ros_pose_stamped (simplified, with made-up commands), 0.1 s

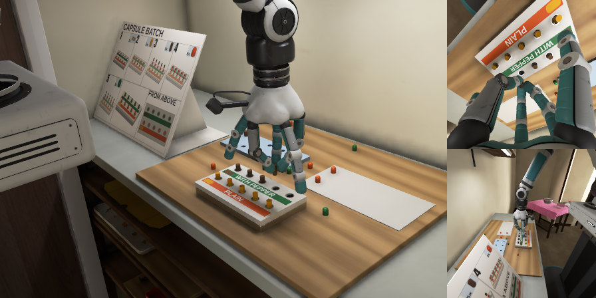R 491 -59 88, 0 0 -100, 100 1 0, 4, tips 0 -10 146, 91 -30 145, 6 8 147, -6 8 147, -90 -29 144. Base. Camera 2 -589 451, 53 74 -41, 79 -61 -8
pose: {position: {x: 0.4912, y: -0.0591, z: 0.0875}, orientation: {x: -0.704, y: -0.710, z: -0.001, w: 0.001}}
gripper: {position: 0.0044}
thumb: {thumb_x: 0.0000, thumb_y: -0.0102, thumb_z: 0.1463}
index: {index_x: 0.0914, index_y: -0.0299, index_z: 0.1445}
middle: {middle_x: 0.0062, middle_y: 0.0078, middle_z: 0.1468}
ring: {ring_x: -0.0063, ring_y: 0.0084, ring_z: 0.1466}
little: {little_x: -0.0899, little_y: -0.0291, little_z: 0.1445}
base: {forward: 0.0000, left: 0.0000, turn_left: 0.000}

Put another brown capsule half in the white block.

pose: {position: {x: 0.4910, y: -0.0591, z: 0.0877}, orientation: {x: -0.707, y: -0.707, z: -0.001, w: 0.001}}
gripper: {position: 0.0000}
thumb: {thumb_x: 0.0000, thumb_y: -0.0020, thumb_z: 0.1412}
index: {index_x: 0.0912, index_y: -0.0300, index_z: 0.1447}
middle: {middle_x: 0.0011, middle_y: 0.0016, middle_z: 0.1426}
ring: {ring_x: -0.0022, ring_y: 0.0027, ring_z: 0.1426}
little: {little_x: -0.0895, little_y: -0.0290, little_z: 0.1446}
base: {forward: 0.0001, left: -0.0001, turn_left: -0.001}
